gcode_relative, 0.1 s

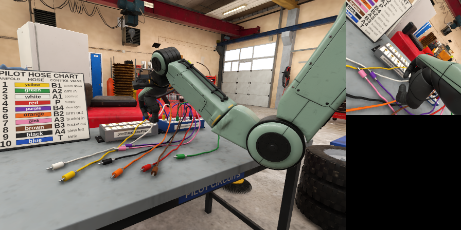R 673 41 956, 11 -21 -97, 97 -19 15, 11, tips 22 35 128, 23 78 131, 8 52 89, -13 48 80. Camera 133 435 1100, 71 -68 -18, -69 -73 4

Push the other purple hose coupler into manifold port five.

G91 G1 X0.0 Y5.8 Z-11.3 A6.9 B-0.5 C-1.9 S11.4
